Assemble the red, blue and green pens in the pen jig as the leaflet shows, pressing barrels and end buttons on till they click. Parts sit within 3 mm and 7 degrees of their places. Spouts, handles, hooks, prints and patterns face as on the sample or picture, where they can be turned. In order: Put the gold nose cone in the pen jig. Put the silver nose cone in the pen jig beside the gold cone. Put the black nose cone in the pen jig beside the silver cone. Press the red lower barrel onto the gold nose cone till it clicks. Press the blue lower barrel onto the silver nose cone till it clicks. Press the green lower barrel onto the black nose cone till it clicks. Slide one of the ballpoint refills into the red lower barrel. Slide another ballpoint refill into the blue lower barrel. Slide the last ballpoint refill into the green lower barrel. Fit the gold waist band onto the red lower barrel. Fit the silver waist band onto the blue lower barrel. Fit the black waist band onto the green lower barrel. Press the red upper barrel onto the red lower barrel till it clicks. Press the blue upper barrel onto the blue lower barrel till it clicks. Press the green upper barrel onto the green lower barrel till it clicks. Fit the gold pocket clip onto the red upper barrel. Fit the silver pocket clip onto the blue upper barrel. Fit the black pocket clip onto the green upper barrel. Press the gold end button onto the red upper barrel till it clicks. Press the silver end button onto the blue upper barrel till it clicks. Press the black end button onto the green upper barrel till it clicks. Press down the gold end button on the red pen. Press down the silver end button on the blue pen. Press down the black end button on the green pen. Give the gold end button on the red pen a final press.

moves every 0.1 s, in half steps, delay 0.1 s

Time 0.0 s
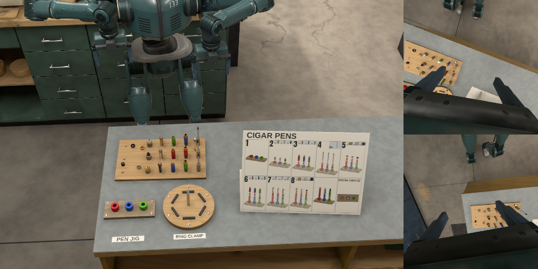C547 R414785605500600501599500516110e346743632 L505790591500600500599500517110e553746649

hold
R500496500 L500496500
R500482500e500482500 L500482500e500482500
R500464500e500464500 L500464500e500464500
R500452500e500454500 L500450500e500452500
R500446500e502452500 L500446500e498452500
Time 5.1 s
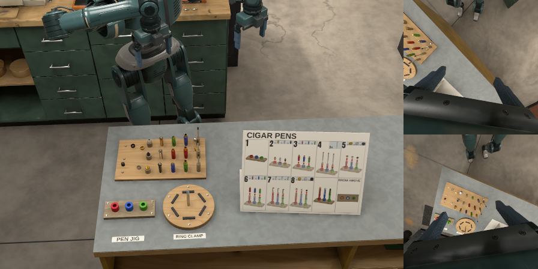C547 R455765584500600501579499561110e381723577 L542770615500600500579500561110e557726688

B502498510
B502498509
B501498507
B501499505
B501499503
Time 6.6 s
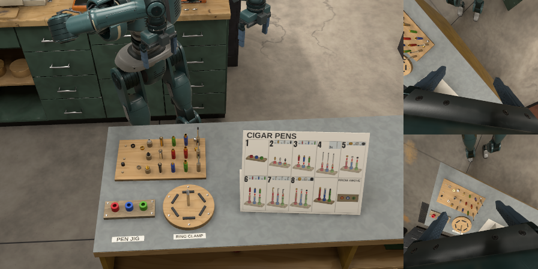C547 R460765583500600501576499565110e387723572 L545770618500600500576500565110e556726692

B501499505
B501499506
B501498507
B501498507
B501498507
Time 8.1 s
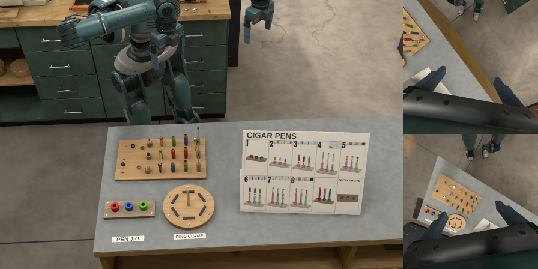C547 R467765582500600501571500571110e396723565 L549770624500600500570500571110e555726698

B502498509
B501498509
B501498509
B501498509
B502498509
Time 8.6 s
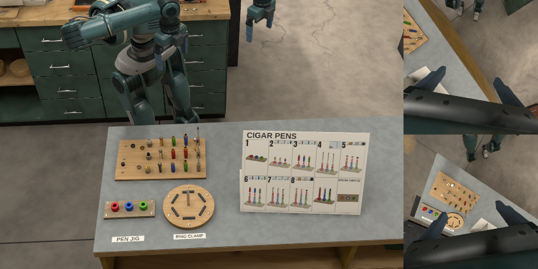C547 R471765582500600501568500573110e400723562 L551770626500600500568500573110e554726701

B502498509
B502498508
B501498508
B501499508
B501499508
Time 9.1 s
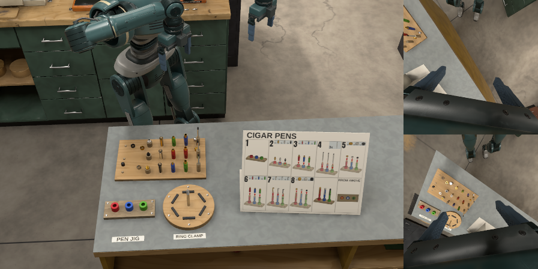C547 R474765581500600501566499575110e403723560 L553770628500600500566500575110e553726703

B501499507
B501498506
B501498505
B501499505
B501499505
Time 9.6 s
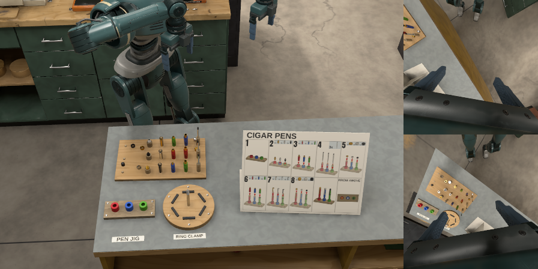C547 R476765581500600501564499577110e406723558 L554770630500600500564500577110e553726705

B501499505
B501499504
B500500503
B500500502
hold
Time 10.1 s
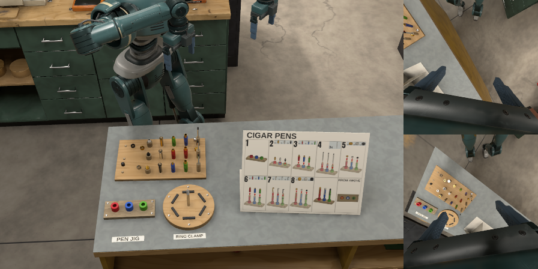C547 R477766581500600501563499578110e408723557 L554770631500600500563500578110e552726706

B500499501
hold
B501499507
B503497517
B505495524
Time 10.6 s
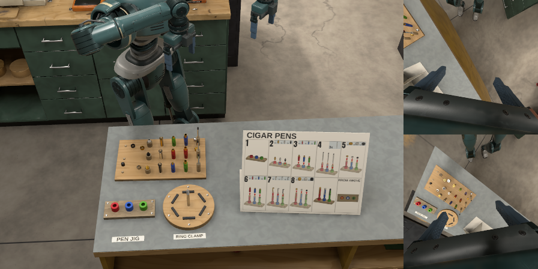C547 R478765582500600501562499578110e409723557 L555770633500600500562500579110e552726707

B504495519
hold
hold
hold
hold
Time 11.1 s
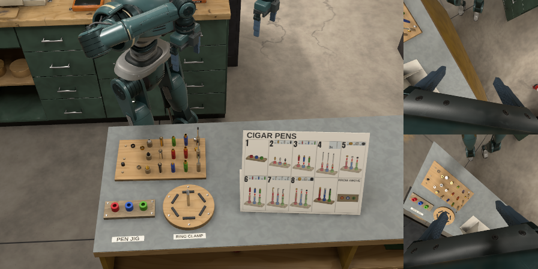C547 R483765582500600501559500581110e415723553 L557770636500600500558500581110e551726710

hold
hold
hold
R497506495500506500460
R490516488500514500460
R476528472500518500460
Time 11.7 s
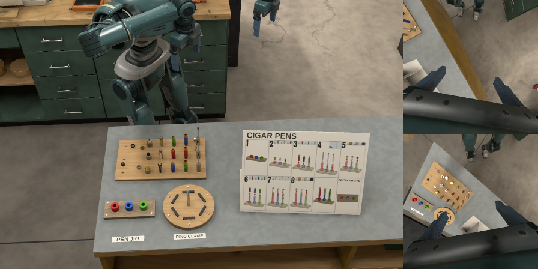C547 R482766581500600501560500580110e415723553 L557770636500600500558500581110e551726710

R463536453500520500460
R448542437500522500460
R439546425500522500460
R434548420500524500460e417558496
R433548418500524500460e420558503
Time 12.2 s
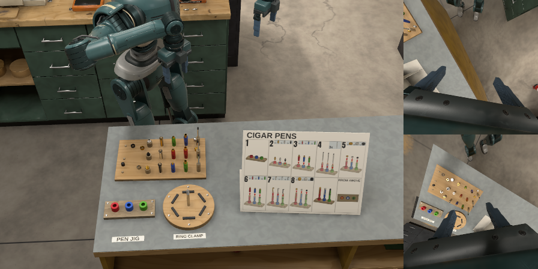C547 R472775568500600501574499568064e401734550 L557770636500600500558500581110e551726710

R433546418498526500465
R433548418498528502500
R434552418500528502500
R438556421500526500500
R443568428498526500500
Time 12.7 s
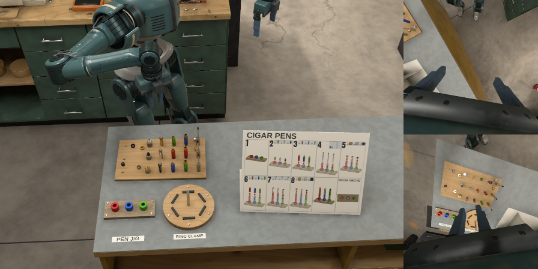C547 R454788547500600501588500548020e382750552 L557770636500600500558500581110e551726710

R451580439498526500500
R465594456498526500500
R478604472500526500500
R490610486500526500500
R497612495498524500500
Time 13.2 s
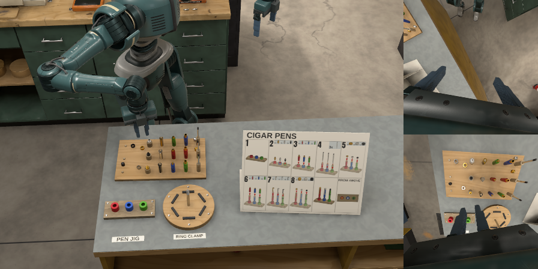C547 R443811533500600501597500526020e372760556 L557770636500600500558500581110e551726710

R500604500498522500500
R502590500500520500500
R502566500500518500500
R502544500500516498500
R502522500500510498500
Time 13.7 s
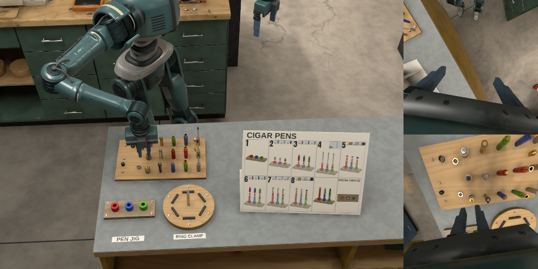C547 R442836533499600500600501507020e375760555 L557770636500600500558500581110e551726710

R500510500
hold
hold
hold
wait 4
R500510500
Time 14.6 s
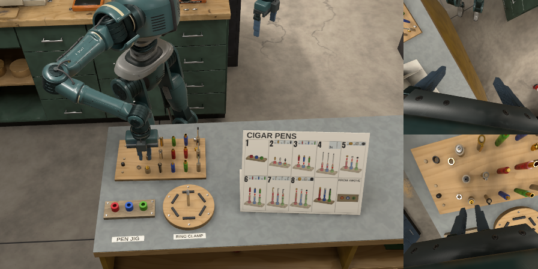C547 R442839533500600500600500502020e375760554 L557770636500600500558500581110e551726710

R502522500
R502536498
R502544498
R502544498500500502500
R502536498e517506493
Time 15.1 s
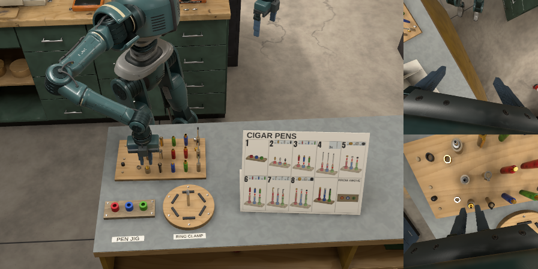C547 R443847533500600500600500502020e378760553 L557770636500600500558500581110e551726710

R502524500e507510497 Le500504500
R500514500
hold
hold
hold
R500500500500500500480
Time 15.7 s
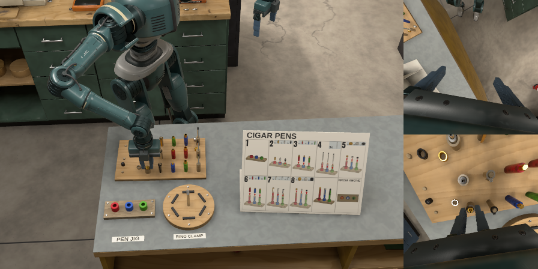C547 R443851532499600500600501502020e381761552 L557770636500600500558500581110e551726710

hold
hold
hold
hold
hold
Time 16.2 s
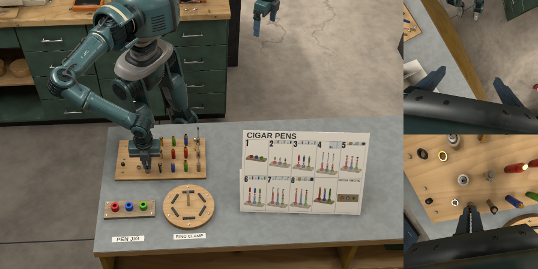C547 R443851532499600500600501502006e381761552 L557770636500600500558500581110e551726710

hold
hold
hold
hold
hold
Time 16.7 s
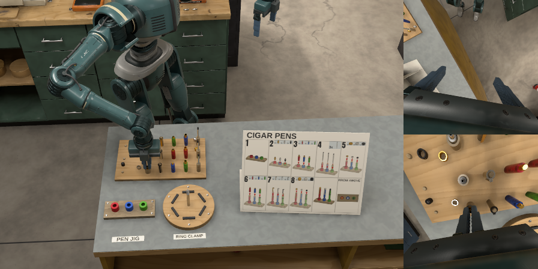C547 R443851532499600500600501502006e381761552 L557770636500600500558500581110e551726710

R500492500
R500480500
R498460498
R493444491
R482434473
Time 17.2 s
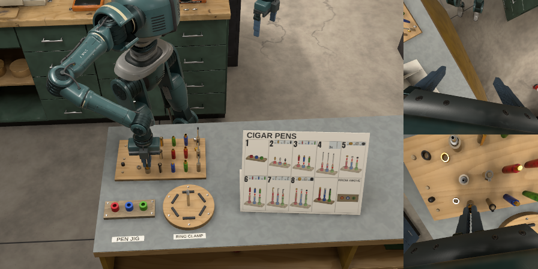C547 R443847532499600500600501502006e379761552 L557770636500600500558500581110e551726710

R469434452
R457450430
R449470417
R444488410
R442500407
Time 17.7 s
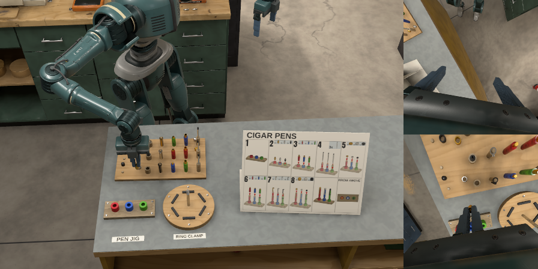C547 R434833518500600501600500502006e373761556 L557770636500600500558500581110e551726710

R442508407
R448514412
R454522425
R463528439
R476528462
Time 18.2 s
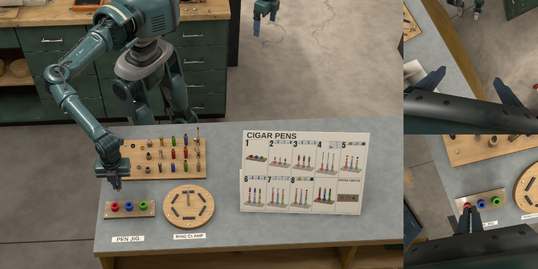C547 R420835496500600501600500502006e378760553 L557770636500600500558500581110e551726710

R487524480
R495516493e507498495
R500510498e504494499
hold
hold
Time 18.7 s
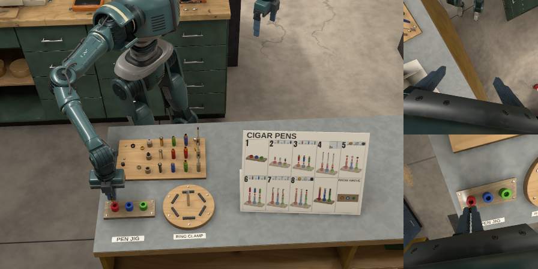C547 R417841490499600500600501502006e382760551 L557770636500600500558500581110e551726710

hold
hold
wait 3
R500512502
R498522502
R500530502
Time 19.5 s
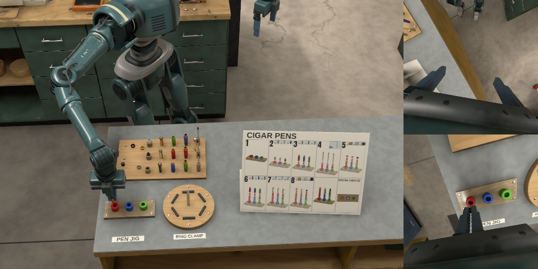C547 R417842491499600500600501502006e382761551 L557770636500600500558500581110e551726710

R500532500
R500528500
R500524500
R500516500
R500512502
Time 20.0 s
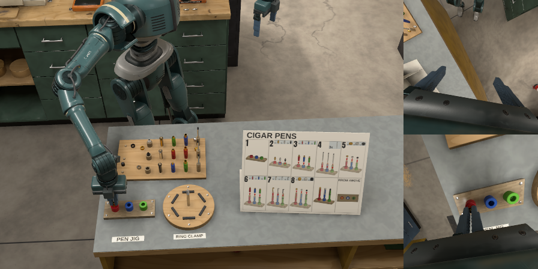C547 R417849491499600500600501502006e385762550 L557770636500600500558500581110e551726710

R500506500
hold
hold
R500500502500500500514
hold
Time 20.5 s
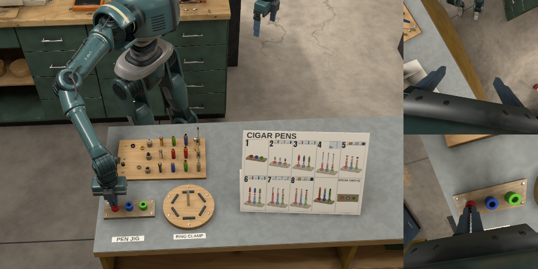C547 R417850491499600500600501502007e386762549 L557770636500600500558500581110e551726710

hold
hold
R500498498
R500492500
R502482502
R506468515
